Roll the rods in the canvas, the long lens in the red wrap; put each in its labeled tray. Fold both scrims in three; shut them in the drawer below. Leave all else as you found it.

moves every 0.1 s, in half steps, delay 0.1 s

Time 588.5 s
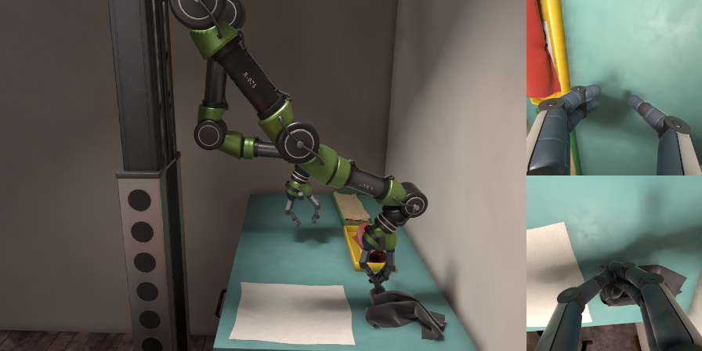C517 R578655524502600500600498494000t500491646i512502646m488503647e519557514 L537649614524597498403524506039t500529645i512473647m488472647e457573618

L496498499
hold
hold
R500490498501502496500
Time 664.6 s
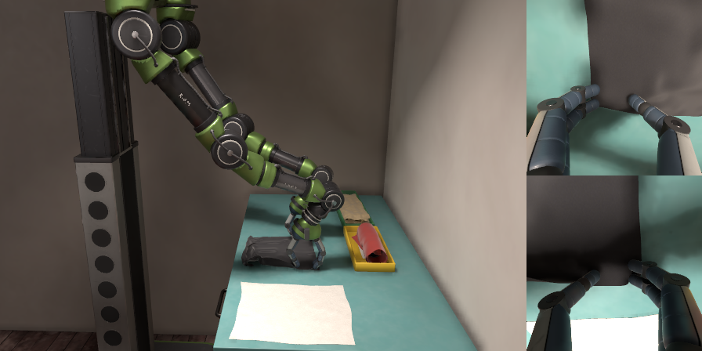C517 R534669571502600500600498494040t500471646i512528647m488528647e475572558 L535669623502600500400502506040t500529646i512472646m488472646e477574644

L498504500
R496500501
R496502501
R498502500
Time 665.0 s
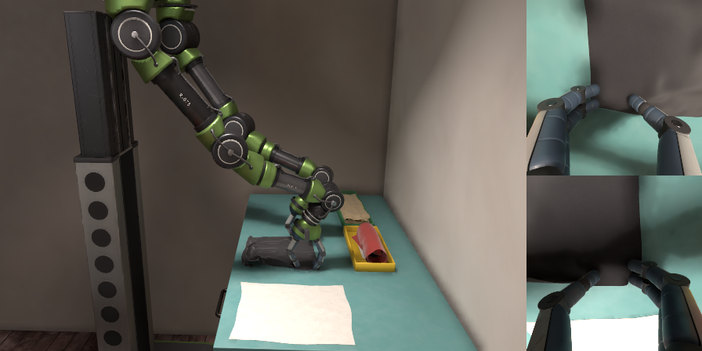C517 R534669571502600500600498494039t500471645i512528647m488528647e475572558 L535669623502600500400502506040t500529646i512472647m488472646e478573644

hold
hold
hold
R496502501t500505500i500495500m500495500 Lt500495500i500505500m500504500
L494504501
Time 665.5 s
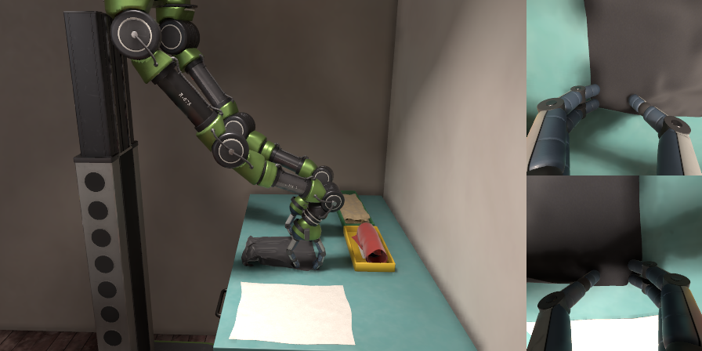C517 R534669571502600500600498494039t500471645i512527647m488528647e476571558 L535669623502600500400502506040t500529646i512472646m488472646e478573644

R494502499i500495500m500495500 L492504502t500495500i500505500m500504500
R492502500t500505500i500494500m500495500 L492502502t500494500i500505500m500504500
R492502500t500505500i500495500m500495500 L492502502i500505500m500504500
R492502500i500495500m500495500 Lt500495500i500505500m500504500
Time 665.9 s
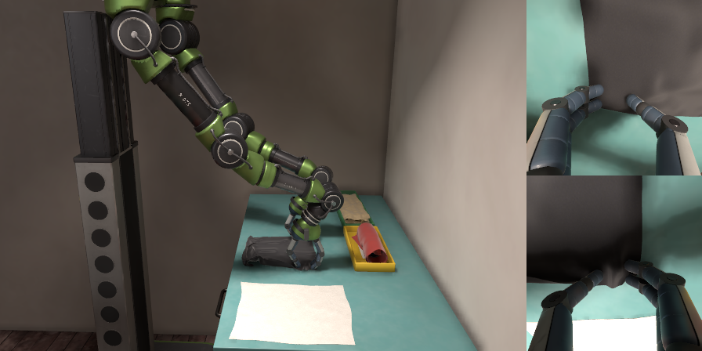C517 R533669571502600500600498494027t500477645i512521647m488522646e475572558 L535669623502600500400502506030t500525646i512478646m488477646e477574644

R492502500t500504500i500494500m500495500 L494502501t500494500i500505500m500504500
R492504500t500504500i500495500m500495500 L494502501i500505500m500504500
Rt500504500i500494499m500495500 L492502500t500494500i500505500m500504500
R492502502t500504500i500494499m500496500 L492504500t500494500i500505500m500504500
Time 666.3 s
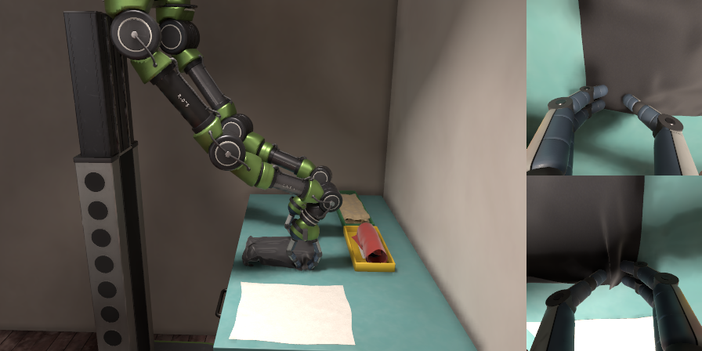C517 R533669571502600500600498494017t500482645i512515647m488516646e473573558 L534669624502600500400502506020t500520646i512484647m488481646e476575645

R492502500t500504501i500495500m500496501 L492504500t500494500i500505500m500504500
R492504500i500496500m500496500 L494504501t500494500i500505500m500504500
R492504500t500504500i500496500m500496500 L494502501t500494500i500505500m500504500
Rt500505500i500495500m500495500 Lt500494500i500505500m500504500
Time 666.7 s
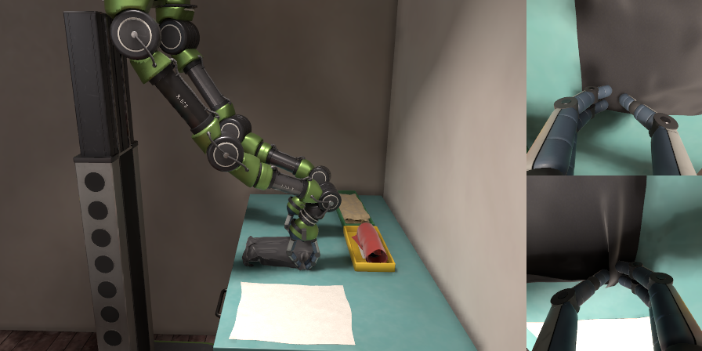C517 R532669571502600500600498494007t500487645i512509646m488512646e472574558 L533669624502600500400502506009t500514646i512490647m488486646e475576645

Rt500505500 Lt500494500i500505500m500504500
Rt500504500i500495500m500496500 Lt500494500i500505500m500504500
Rt500504500i500495500m500496500 L498504500t500494500i500505500m500504500
Rt500504500i500495500m500496500 Lt500494500i500505500m500505500
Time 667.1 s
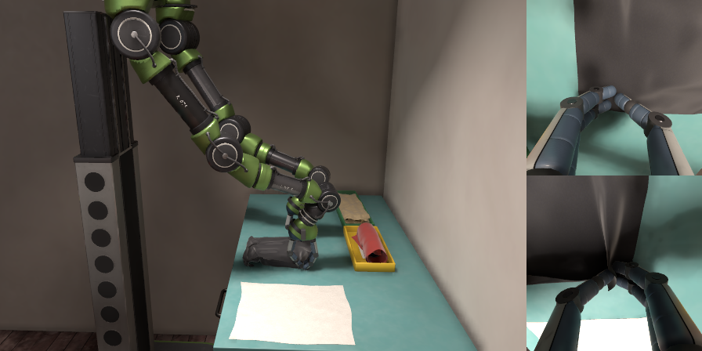C517 R531669571502600500600498494000t500491645i512505647m488507646e472574558 L533669624502600500400502506000t500507646i512495647m488490646e474576645

Rt500499500m500495500 Lt500495499m500505500
Ri500498499m500495500 Li500504499m500505500
R496504499m500494500 L498504500t500496499m500505500
R496504499t500510496i500492496m500494497 Lm500505500
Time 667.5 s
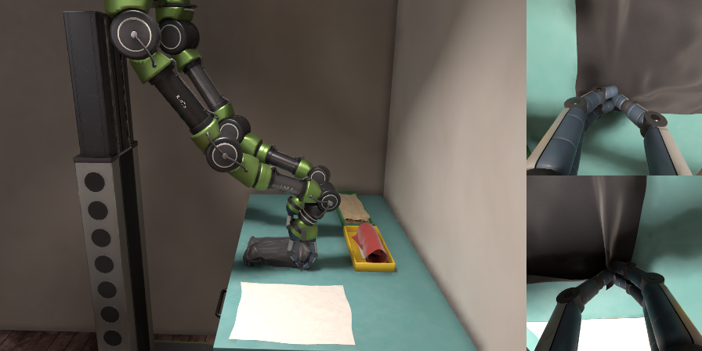C517 R532669571502600500600498494000t500490646i512503647m488504647e472574558 L533669624502600500400502506000t500505646i512497647m488495647e474576645

Rt500519491i500486493m500489493 Lt500490495i500508496m500506497
Rt500525486i500481490m500484490 Lt500481490i500516493m500513493
Rt500524487 Lt500475485i500521489m500518490
hold
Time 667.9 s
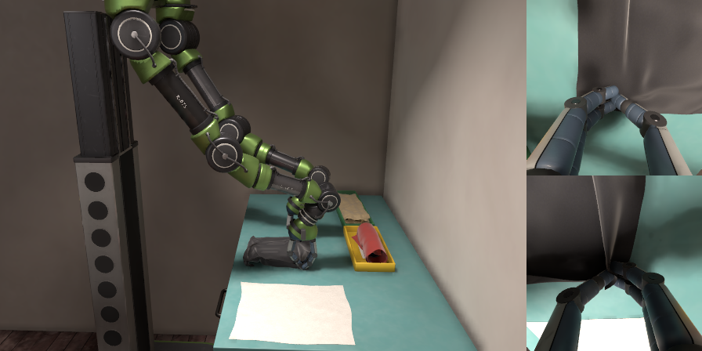C517 R531669571502600500600498494000t500492645i512502646m488504646e472574558 L533669624502600500400502506000t500502645i512498647m488497646e474576645

hold
Lm500516491
L498498500t500480487i500518490
L498496500t500489492i500509494m500507495
L500494500500502502500t500510499i500489500m500490500
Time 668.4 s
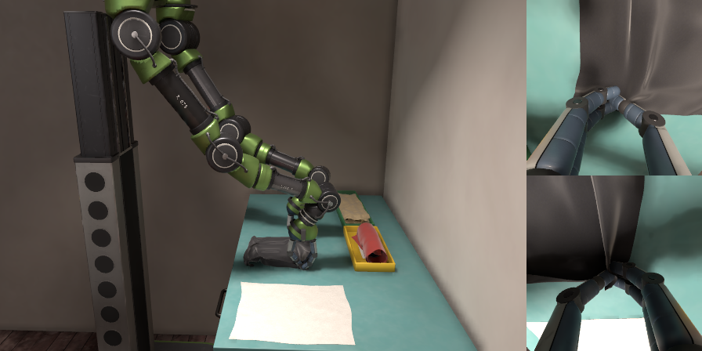C517 R531669571502600500600498494000t500492645i512502646m488504646e471574558 L533669624502600500400502506000t500501644i512499647m488498646e474576645

L504490499501502504500t500525501i500477501m500481500
L508488500501502506500i500481501m500476502
L516490499t500520501i500481500m500481501
L520496500501500504500t500509501
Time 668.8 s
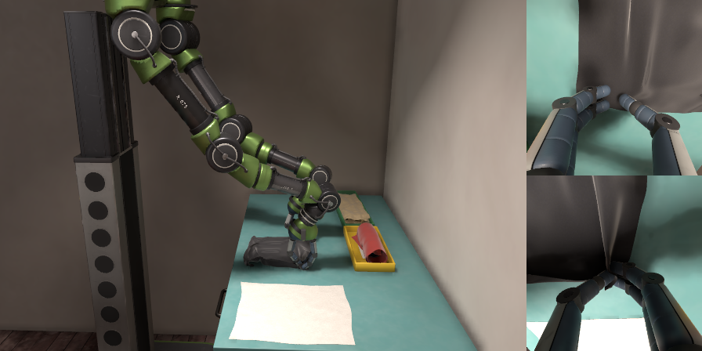C517 R531669571502600500600498494000t500492645i512502646m488504646e471574558 L534668624500600500400500507026t500523645i512481647m488479647e478574644

L520498500
L515498501i500497500
L508498500
L502498500
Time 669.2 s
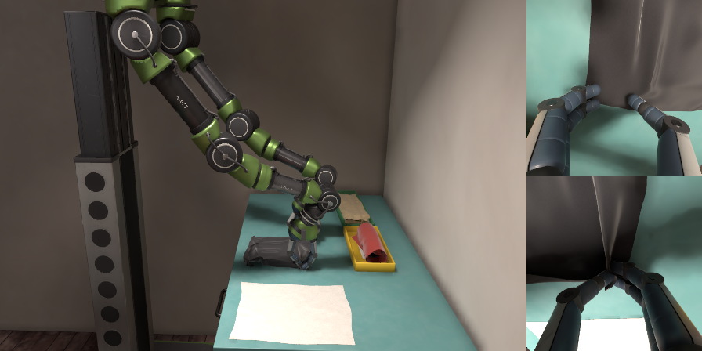C517 R531669571502600500600498494000t500492645i512502646m488504646e471574558 L537668623499600500400499507039t500529646i512473646m488472646e483569643

hold
hold
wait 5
L498502498
L499504496
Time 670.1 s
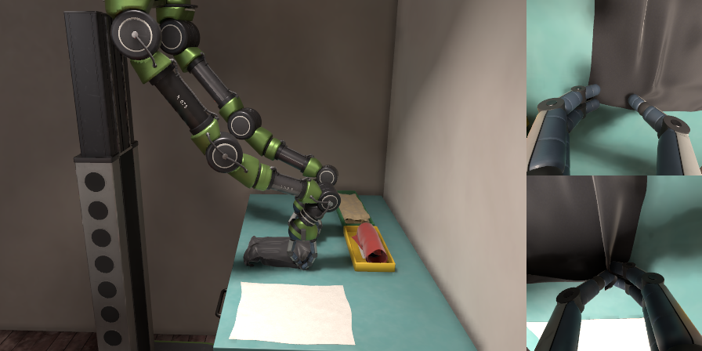C517 R531669571502600500600498494000t500492645i512502646m488504646e471574558 L538668623499600501400499507040t500529646i512472646m488472646e484569643

L499504494
hold
hold
hold
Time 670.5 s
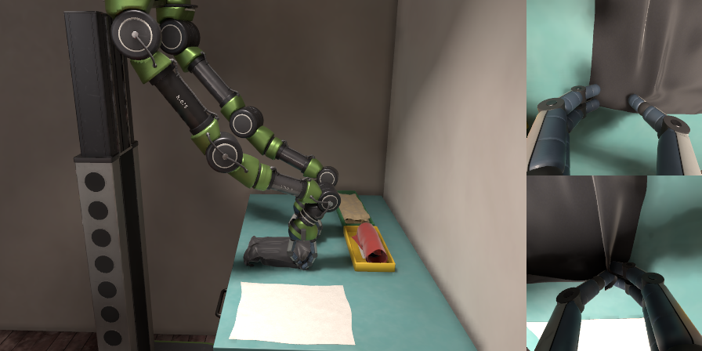C517 R531669571502600500600498494000t500492645i512502646m488504646e471574558 L538669623499600500400499507040t500529646i512472646m488472646e485568642

hold
hold
hold
L497498503
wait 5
L496502499
L496504499
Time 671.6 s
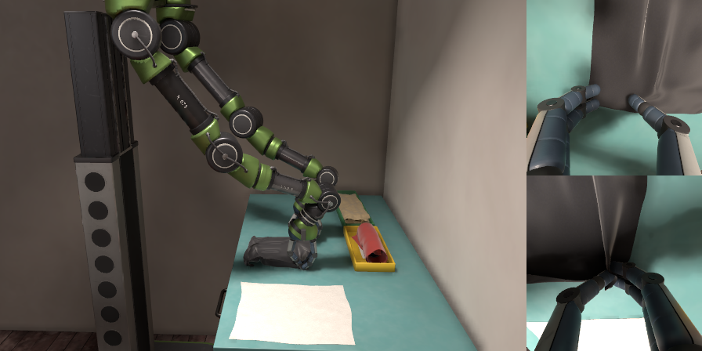C517 R531669571502600500600498494000t500492645i512502646m488504646e471574558 L538669623499600501400499507040t500529646i512472646m488472646e485568642

L498504500
L498504500
Lt500500499
R498502500 L496504501
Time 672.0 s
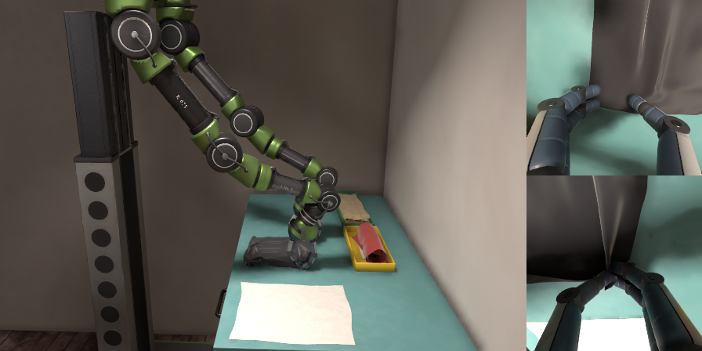C517 R531669571502600500600498494000t500492645i512502646m488504646e472574558 L538669623499600501400499507040t500529646i512473646m488472646e487566642

Lm500499501
Li500498501
hold
Li500497501
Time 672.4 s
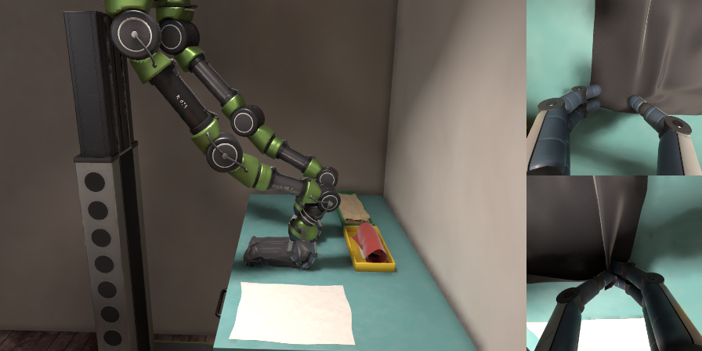C517 R531669571502600500600498494000t500492645i512502646m488504646e472574558 L538669623499600500400499506038t500529645i512474646m488473646e487567642

Li500496502m500497502
Lt500496500i500503501m500503501
L492502502m500504501
L490500500t500496500i500504500m500504500
L486500501498500502500t500496500i500504500m500505500
